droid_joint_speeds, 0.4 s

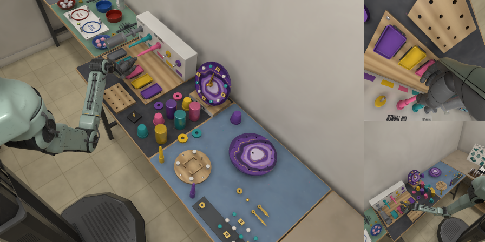R joints -44 21 95 -13 -69 -138, 644 418 120, 97 21 -12, -18 30 -94, 34, tips 19 30 149, 31 82 150, 8 83 149, -13 48 80. Torso joints 604. Base. Camera 132 -614 1210, 36 44 -82, 78 -62 1

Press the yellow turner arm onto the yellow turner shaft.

[0.00, -0.01, -0.02, 0.00, 0.03, 0.01, 0.70, 0.000, 0.000, 0.000, 0.000, 0.000, 0.000, 0.000, 0.000, 0.000, 0.000, 0.000, 0.000, 0.046, 0.000, 0.000, 0.000]
